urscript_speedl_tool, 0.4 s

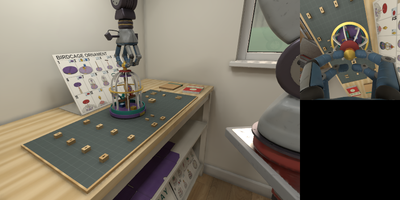R -95 95 710, 0 100 0, -64 0 77, 22, tips 18 -19 131, 18 18 130, -18 11 128, -18 -11 128. Base. Camera 1105, -1 33 95, 100 2 0

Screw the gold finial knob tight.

speedl(in_tool([0.016, -0.035, 0.003, 0.02, 0.01, 2.23]), a=5)
rq_move(241)
set_thumb([0.000, 0.006, -0.005])
set_index([0.000, -0.007, -0.005])
set_middle([0.000, -0.009, -0.006])
set_ring([0.000, 0.009, -0.006])
set_base([0.000, 0.000, 0.000])
